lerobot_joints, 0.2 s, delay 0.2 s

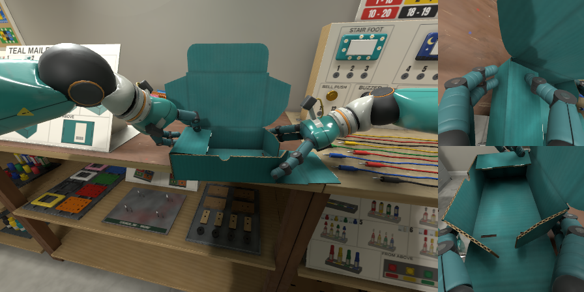R joints 54 44 -49 66 126 -61 8, 538 -95 873, 4 87 -48, 100 -5 -1, 126, tips 0 -88 137, 12 76 145, -12 74 147. L joints 44 43 -41 107 -150 58 -17, 571 108 903, 70 -33 -63, 1 -88 47, 41, tips 0 30 146, 12 -28 146, -12 -28 146. Torso joints 487. Base. Head 3 29. Camera 199 4 1071, 88 4 -48, 5 -100 0
{"right_j1.pos": 54.0, "right_j2.pos": 43.8, "right_j3.pos": -48.7, "right_j4.pos": 66.1, "right_j5.pos": 125.5, "right_j6.pos": -60.8, "right_j7.pos": 7.7, "right_grip.pos": 100, "right_thumb_x.pos": 0.0, "right_thumb_y.pos": -87.6, "right_thumb_z.pos": 137.3, "right_index_x.pos": 11.5, "right_index_y.pos": 76.2, "right_index_z.pos": 145.2, "right_middle_x.pos": -11.5, "right_middle_y.pos": 74.0, "right_middle_z.pos": 146.5, "left_j1.pos": 44.1, "left_j2.pos": 42.6, "left_j3.pos": -41.1, "left_j4.pos": 107.0, "left_j5.pos": -150.4, "left_j6.pos": 58.2, "left_j7.pos": -16.6, "left_grip.pos": 33, "left_thumb_x.pos": 0.0, "left_thumb_y.pos": 30.5, "left_thumb_z.pos": 146.0, "left_index_x.pos": 11.5, "left_index_y.pos": -27.9, "left_index_z.pos": 146.3, "left_middle_x.pos": -11.5, "left_middle_y.pos": -28.1, "left_middle_z.pos": 146.4, "t1.pos": 486.8, "forward.pos": 0.0, "left.pos": 0.0, "turn_left.pos": 0.0, "pan.pos": 2.8, "tilt.pos": 28.7}

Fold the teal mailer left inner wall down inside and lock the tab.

{"right_j1.pos": 54.3, "right_j2.pos": 44.0, "right_j3.pos": -48.7, "right_j4.pos": 66.4, "right_j5.pos": 125.5, "right_j6.pos": -60.9, "right_j7.pos": 7.9, "right_grip.pos": 100, "right_thumb_x.pos": 0.0, "right_thumb_y.pos": -86.4, "right_thumb_z.pos": 138.0, "right_index_x.pos": 11.5, "right_index_y.pos": 73.8, "right_index_z.pos": 146.8, "right_middle_x.pos": -11.5, "right_middle_y.pos": 73.2, "right_middle_z.pos": 146.7, "left_j1.pos": 49.6, "left_j2.pos": 39.7, "left_j3.pos": -46.7, "left_j4.pos": 104.8, "left_j5.pos": -154.3, "left_j6.pos": 68.3, "left_j7.pos": -18.5, "left_grip.pos": 32, "left_thumb_x.pos": 0.0, "left_thumb_y.pos": 29.3, "left_thumb_z.pos": 145.3, "left_index_x.pos": 11.5, "left_index_y.pos": -28.3, "left_index_z.pos": 146.3, "left_middle_x.pos": -11.5, "left_middle_y.pos": -28.4, "left_middle_z.pos": 146.5, "t1.pos": 485.6, "forward.pos": 0.0, "left.pos": -0.2, "turn_left.pos": 0.0, "pan.pos": 2.8, "tilt.pos": 28.6}
